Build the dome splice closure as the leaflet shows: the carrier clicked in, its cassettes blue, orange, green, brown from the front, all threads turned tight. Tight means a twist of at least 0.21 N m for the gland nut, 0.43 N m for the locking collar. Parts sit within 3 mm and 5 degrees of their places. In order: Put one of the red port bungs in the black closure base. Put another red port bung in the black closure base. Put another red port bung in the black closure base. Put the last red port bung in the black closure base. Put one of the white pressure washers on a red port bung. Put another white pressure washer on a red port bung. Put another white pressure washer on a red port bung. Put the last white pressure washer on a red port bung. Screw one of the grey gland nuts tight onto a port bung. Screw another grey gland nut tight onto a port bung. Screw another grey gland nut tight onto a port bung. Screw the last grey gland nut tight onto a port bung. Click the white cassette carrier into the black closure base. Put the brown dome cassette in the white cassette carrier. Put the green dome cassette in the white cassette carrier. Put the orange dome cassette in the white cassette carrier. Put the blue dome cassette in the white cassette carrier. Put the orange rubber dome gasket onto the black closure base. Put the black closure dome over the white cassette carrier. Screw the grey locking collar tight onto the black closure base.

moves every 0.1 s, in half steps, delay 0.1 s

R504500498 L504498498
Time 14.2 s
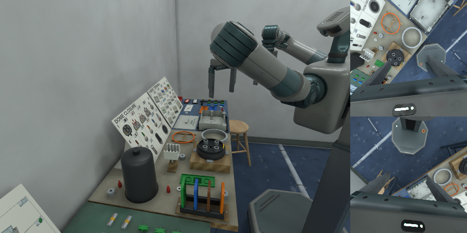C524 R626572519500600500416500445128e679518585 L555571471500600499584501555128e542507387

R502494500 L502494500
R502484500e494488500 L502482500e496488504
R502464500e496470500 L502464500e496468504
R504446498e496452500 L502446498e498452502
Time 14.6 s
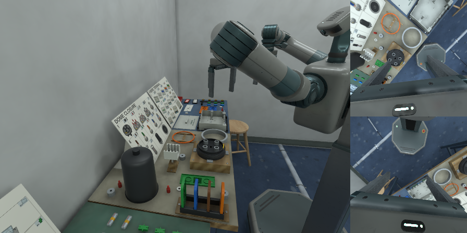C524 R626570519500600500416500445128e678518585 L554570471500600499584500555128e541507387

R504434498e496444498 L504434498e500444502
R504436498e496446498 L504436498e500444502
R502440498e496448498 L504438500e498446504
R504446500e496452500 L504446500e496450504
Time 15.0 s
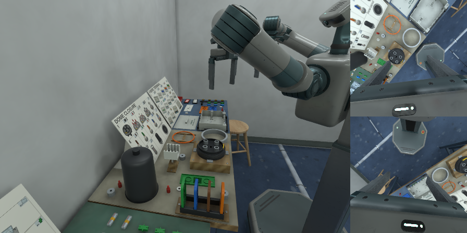C524 R626560519500600500416500445128e679508585 L554560471500600499584500555128e542498387

R504448500e494452500 L504446500e496450504
R504446500e494450500 L504446498e496450504
R504446498e494450500 L504446498e496450504
R504454498e494456502 L504454498e494454504
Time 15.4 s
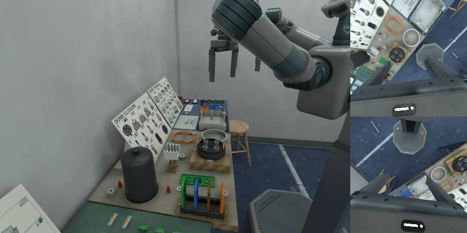C524 R626551520500600500416500445128e679499585 L555551471500600499584500555128e542489387

R504472498e492470501 L504470498e492468503
hold
hold
hold
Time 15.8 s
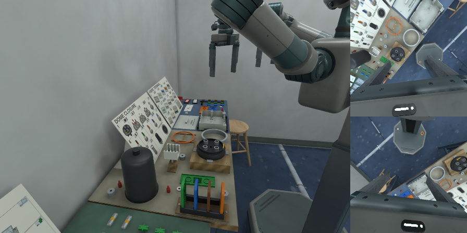C524 R626547519500600500416500445128e679493585 L555546471500600499584500555128e541482387

hold
R504496498
B501502504
B503506513
B505512525
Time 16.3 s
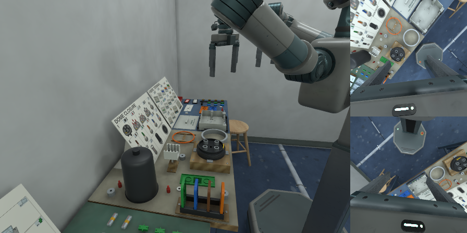C524 R626547519500600500416500445128e678493585 L555546470500600499583501555128e541482387

B509519537
L492502497 B512526548
B514531559
B515535567
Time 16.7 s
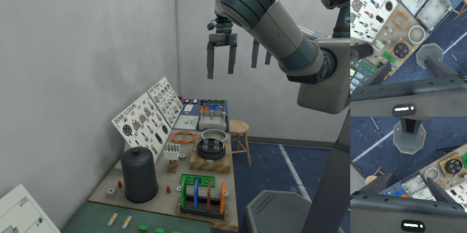C524 R614546512500600500422500437128e658493582 L547546456500600499578501563128e541483372

B516538574
B516540579
B515541583
B515541584
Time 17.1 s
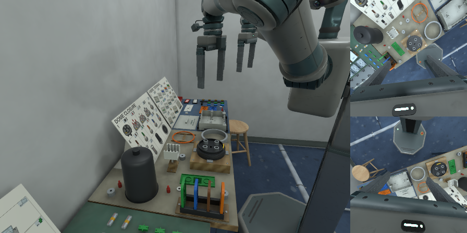C524 R582547489500600500439500421128e604493565 L530546420500600499561500579128e546483331

B515541583
B515539580
B515537575
B514534568
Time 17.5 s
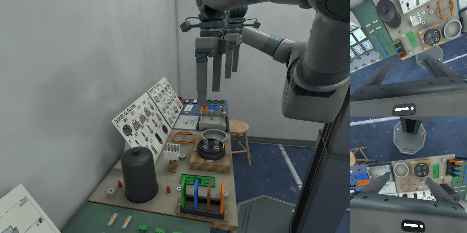C524 R561547463500600500456500410128e572493546 L525546385500600500543500590128e556483306

B512530560
B510525551
B508519540
B506513528
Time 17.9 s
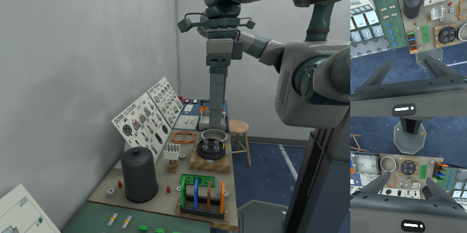C524 R547547438500600500473500404128e544493522 L525547355500600500527500596128e570483283

B503507516
hold
hold
hold
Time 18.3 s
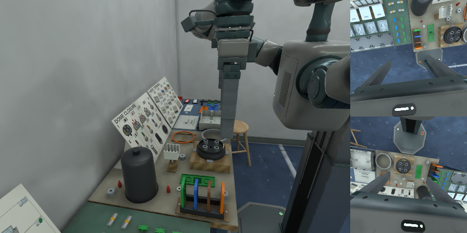C524 R544547431500600500478500402128e536493514 L527546346500600500522500598128e576482277

hold
hold
hold
hold
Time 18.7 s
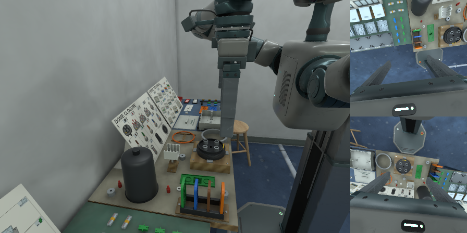C524 R544547431500600500478500402128e536493514 L527546346500600500522500598128e576483277

hold
hold
hold
L500500500502498500500
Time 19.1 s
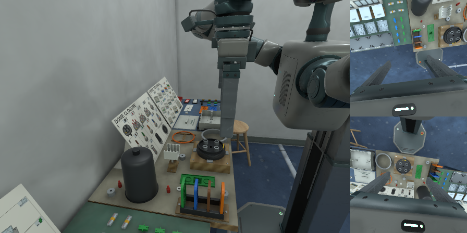C524 R544547431500600500478500402128e536493514 L527546346500600499522500598128e575483277

L498500500504496500500
L496500500508492503500
L494500500510490503500
L492500499514488503500e512532479
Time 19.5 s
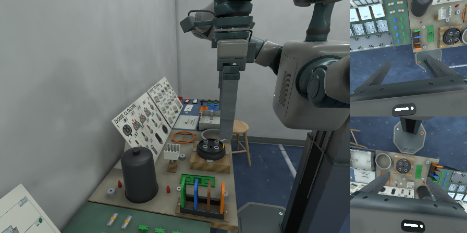C524 R544547431500600500478500402128e536493514 L526547346500600501520499598128e576484276

L490502501516486503500e512536479
L486502501520484504500e514544475
L482504503522482504500e510554473
L478504502526480504500e510562471
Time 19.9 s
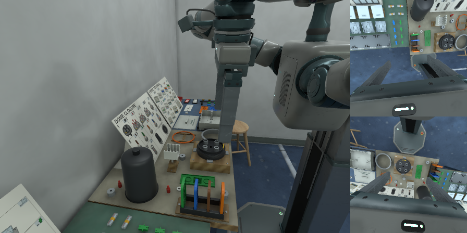C524 R544547431500600500478500402128e536493514 L524547346498599512511488599128e578493271

L475506506528478504500e508570471
L473508510530476502500e504576472
L469508514532476502500e498588474
L465508517534478501500e494594475
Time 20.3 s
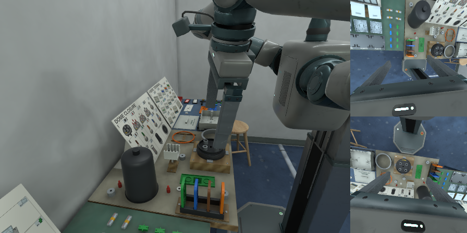C524 R544547431500600500478500402128e536493514 L520548346494596526500474597128e579502267

L462506525538478501500e487596483
L459508531538478499500e481602486
L455506539540480497500e470604494
L450504546540482495500e462612501
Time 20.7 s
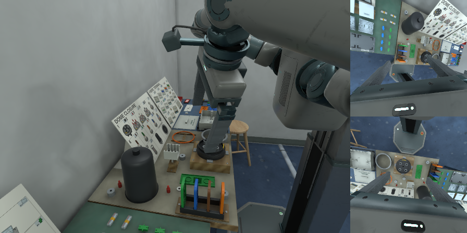C524 R544547431500600500478500402128e536493514 L513550350489589544488454588128e578518264

L448502556543484493500e449612508
L447498566543486491500e438612519
L446494580543488491500e427606531
L445488592541492489500e421600538
